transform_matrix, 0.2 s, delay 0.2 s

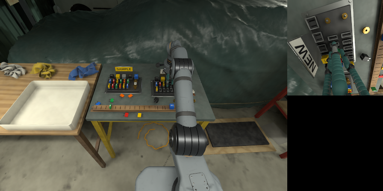R 753 -17 61, 10 -5 -99, -87 -49 -6, 34. Base. Head 0 49. Camera 18 169 756, 66 0 -75, 0 -100 0
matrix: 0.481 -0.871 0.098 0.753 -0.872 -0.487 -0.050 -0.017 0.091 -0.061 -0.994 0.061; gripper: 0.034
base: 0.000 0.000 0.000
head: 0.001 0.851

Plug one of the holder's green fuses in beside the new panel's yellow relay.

matrix: 0.473 -0.876 0.097 0.753 -0.876 -0.479 -0.049 -0.017 0.090 -0.062 -0.994 0.061; gripper: 0.049
